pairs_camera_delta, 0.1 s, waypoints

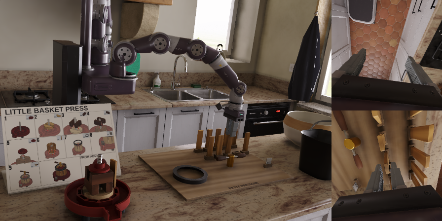R 314 109 1626, -11 96 26, -49 -28 83, 22. L -379 -312 2082, -10 96 26, -50 -27 82, 94. Base. Camera 623, 10 -96 -26

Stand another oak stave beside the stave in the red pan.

R: position x=-1 y=+7 z=+2 rotation rx=-0.3 ry=+0.6 rz=-0.5 | L: position x=-1 y=+0 z=+0 rotation rx=+0.0 ry=+0.0 rz=-0.1 | base forward=+0 left=+0 turn_left=+0.0
